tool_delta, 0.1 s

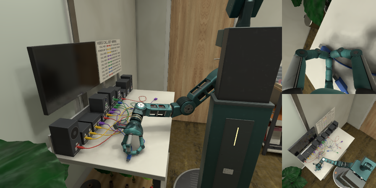R -58 528 595, -14 80 -58, 19 60 78, 6, tips 0 -10 134, 11 6 137, -10 6 136. Base. Camera 535, 0 35 94, 100 1 0

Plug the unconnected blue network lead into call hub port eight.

R500501501500500500505t500497500i502501500m497502500 B500500500
